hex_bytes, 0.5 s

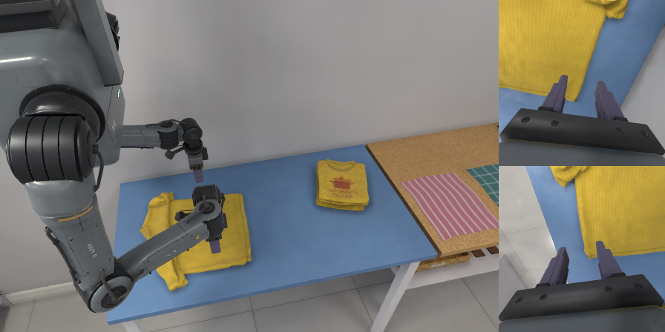R -147 932 651, 0 100 0, -20 0 98, 48. L -230 933 961, 0 100 0, -19 0 98, 48. Base. Camera 1895, -3 68 73, 100 4 0

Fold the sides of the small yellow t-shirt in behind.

8008008008008008007CC8008008008008008007D0C12800800
